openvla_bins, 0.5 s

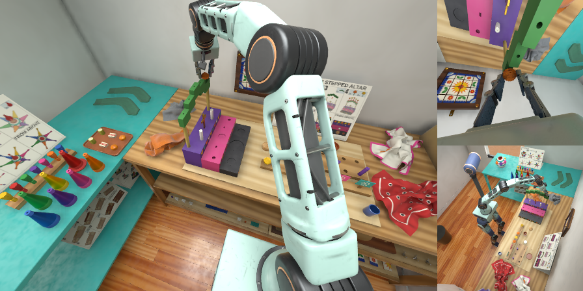R -61 -323 751, -7 17 98, -98 19 -10, 34. Base. Camera 751, 0 -62 -79

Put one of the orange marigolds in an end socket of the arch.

128 128 128 129 128 128 83 128 128 128
